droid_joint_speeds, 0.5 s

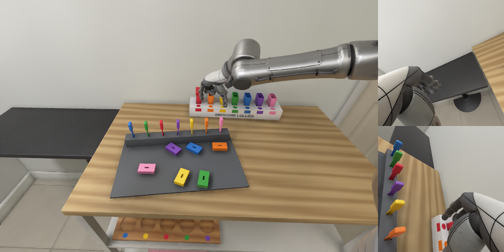R joints 89 78 -94 111 73 -41 25, 698 -313 968, 11 -16 -98, 82 57 0, 60, tips 10 -1 133, 16 103 135, 7 47 80, -11 44 71. L joints 61 89 -31 129 82 -85 57, 561 353 1128, 0 0 -100, -100 0 0, 104, tips 9 10 133, 25 -112 135, 7 -113 135, -11 -113 131. Torso joints 640. Base. Head -18 39. Camera 136 -27 1349, 73 -24 -63, -31 -95 0

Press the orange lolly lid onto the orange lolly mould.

[-0.04, 0.36, -0.08, 0.47, 0.34, 0.33, -1.11, 0.41, 0.000, 0.000, 0.000, 0.000, 0.000, 0.000, 0.000, 0.000, 0.000, 0.000, 0.000, 0.000, 0.00, 0.00, 0.00, 0.00, 0.00, 0.00, 0.00, 0.00, 0.000, 0.000, 0.000, 0.000, 0.000, 0.000, 0.000, 0.000, 0.000, 0.000, 0.000, 0.000, 0.000, 0.000, 0.000, 0.000, 0.00, 0.00]
